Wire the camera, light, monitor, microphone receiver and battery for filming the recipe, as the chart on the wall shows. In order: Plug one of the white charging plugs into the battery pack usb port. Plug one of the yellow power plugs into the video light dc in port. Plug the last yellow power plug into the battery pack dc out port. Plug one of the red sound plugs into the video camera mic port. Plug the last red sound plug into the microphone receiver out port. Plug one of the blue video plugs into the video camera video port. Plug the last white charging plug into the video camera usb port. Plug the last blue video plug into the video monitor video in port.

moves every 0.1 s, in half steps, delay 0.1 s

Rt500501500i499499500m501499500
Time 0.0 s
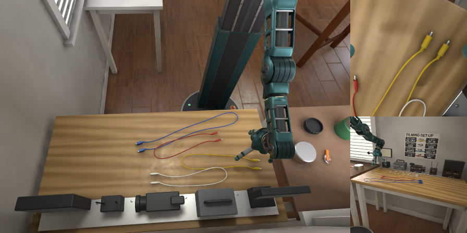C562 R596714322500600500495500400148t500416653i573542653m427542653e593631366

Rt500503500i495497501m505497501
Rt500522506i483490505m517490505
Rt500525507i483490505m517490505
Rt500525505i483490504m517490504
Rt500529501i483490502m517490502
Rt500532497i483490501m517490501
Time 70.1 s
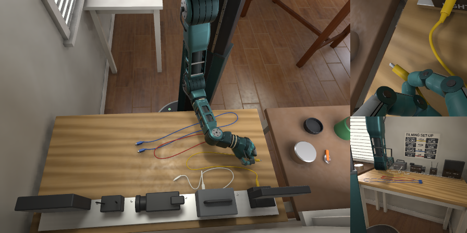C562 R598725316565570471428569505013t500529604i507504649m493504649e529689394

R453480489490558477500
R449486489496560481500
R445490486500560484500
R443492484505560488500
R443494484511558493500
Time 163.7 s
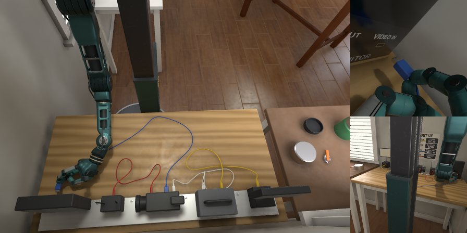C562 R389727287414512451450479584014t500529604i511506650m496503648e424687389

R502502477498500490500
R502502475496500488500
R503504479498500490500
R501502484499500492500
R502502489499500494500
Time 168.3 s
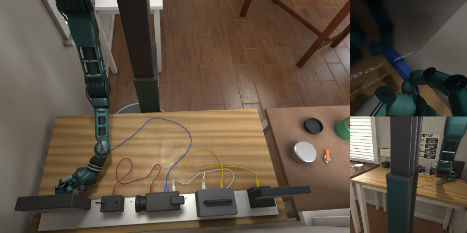C562 R390727278415519451448486584014t500529604i511506650m495503648e425683379

Rm492505501
Ri507504499m492504500
Rt500500501i504503502m491505503
Rt500500502i499500503m496502503
Ri496498502m499501503
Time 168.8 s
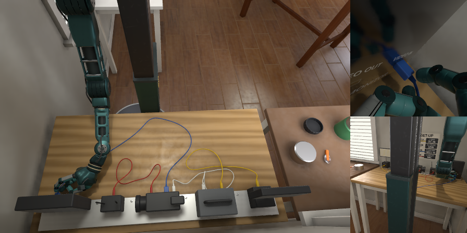C562 R390727278415519451448486584028t500529603i518510649m485509650e425683379

Rt500500502i496498502
Rt500501502m502499501
hold
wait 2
R512498502
R527496502
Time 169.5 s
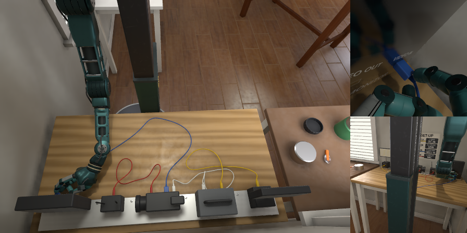C562 R390728278415519451448486584025t500530606i514508652m486508653e425683379

R537496504
R541492503
R534482509494498499500
R521470517487496496500
R510456535479494495500
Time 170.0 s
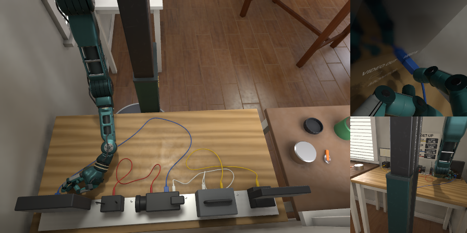C562 R398725279415519450448487584025t500530606i514508652m486508653e428683381

R500442551475496496500
R489434567473498498500
R476430575473500498500
R465434581476502500500
R459438582480502499500
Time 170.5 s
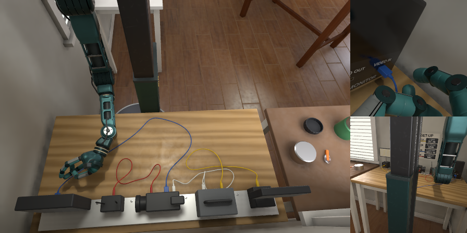C562 R398711292418511445445507583025t500530606i514508652m486508653e424690401

R460448574484504501500
R466458561486506502500
R475468543
R483478529494502501500
hold
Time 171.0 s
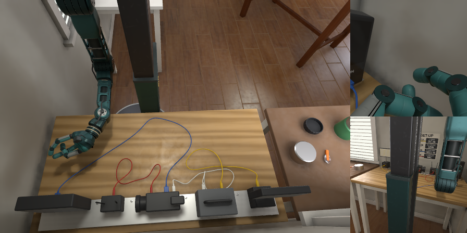C562 R389699309416504446447518583025t500530606i514508652m486508653e422691420

R497496505
hold
hold
Ri508505500m492504499
Rm492505500
Ri516509505m484509505
